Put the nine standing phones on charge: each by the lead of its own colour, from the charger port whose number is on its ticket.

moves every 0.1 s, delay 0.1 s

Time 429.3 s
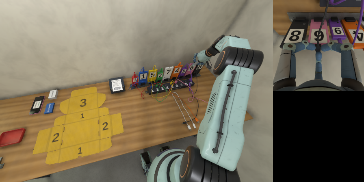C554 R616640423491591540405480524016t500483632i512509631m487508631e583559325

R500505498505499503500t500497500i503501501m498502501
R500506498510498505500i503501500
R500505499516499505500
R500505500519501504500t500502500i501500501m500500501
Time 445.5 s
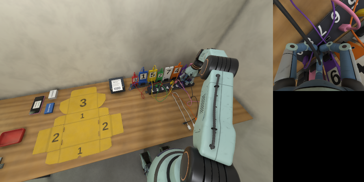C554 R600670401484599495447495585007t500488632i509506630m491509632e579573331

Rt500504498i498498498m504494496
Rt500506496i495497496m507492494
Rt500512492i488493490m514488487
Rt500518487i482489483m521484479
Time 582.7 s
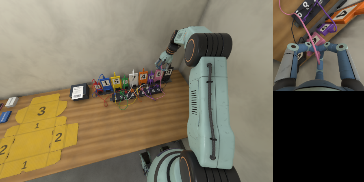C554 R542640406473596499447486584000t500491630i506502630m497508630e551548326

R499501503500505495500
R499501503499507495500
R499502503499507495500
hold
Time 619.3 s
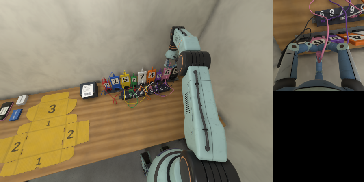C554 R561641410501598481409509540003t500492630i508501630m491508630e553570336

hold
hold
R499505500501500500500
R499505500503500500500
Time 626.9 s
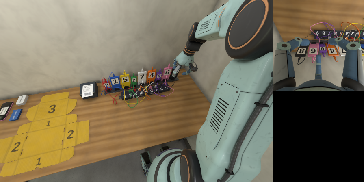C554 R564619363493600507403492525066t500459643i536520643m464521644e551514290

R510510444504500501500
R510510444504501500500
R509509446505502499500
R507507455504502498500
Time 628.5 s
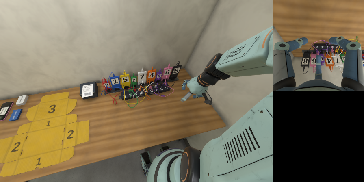C554 R569624334495598517404491527067t500459644i536521644m464521644e546505264

hold
hold
hold
hold
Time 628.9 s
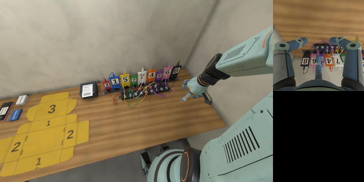C554 R569624334495598517404491527067t500459644i536521644m464521644e546505264

done
